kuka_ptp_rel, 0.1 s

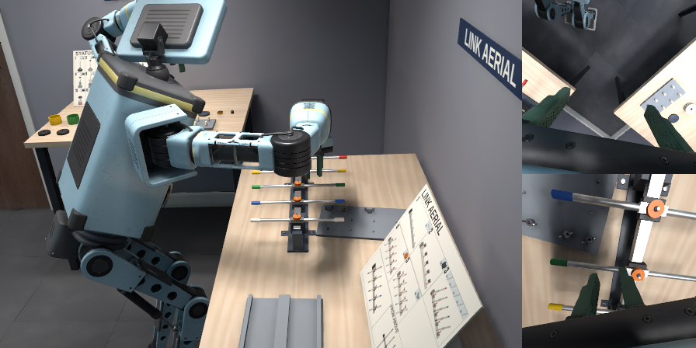R joints 122 50 -92 105 91 -89 -26, 506 -252 885, -1 1 -100, -99 16 1, 29. L joints 43 116 25 126 135 -103 44, 289 356 1136, 0 0 -100, 0 100 0, 110. Torso joints 364. Base. Camera -213 -1485 1628, 36 81 -46, 90 -43 -7

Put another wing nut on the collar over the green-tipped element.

R: PTP_REL {A1 -1.88, A2 0.69, A3 -0.20, A4 -2.22, A5 -1.34, A6 1.39, A7 7.08}
L: PTP_REL {A1 0.01, A2 0.05, A3 0.04, A4 -0.08, A5 0.04, A6 -0.03, A7 -0.04}
